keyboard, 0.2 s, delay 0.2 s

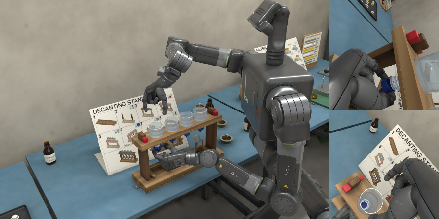R -63 586 1148, -3 98 -20, -85 8 52, 47, tips 15 4 125, 15 89 126, 7 43 74, -10 40 66, -22 39 59. L -59 761 1141, -60 -1 80, 78 -26 58, 15, tips 16 -25 124, 16 -65 125, 7 -45 63, -10 -43 56, -22 -42 51. Base. Camera 910, -2 45 89, 100 4 0

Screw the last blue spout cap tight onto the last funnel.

R> f21 s1 i3 x1 L> x15
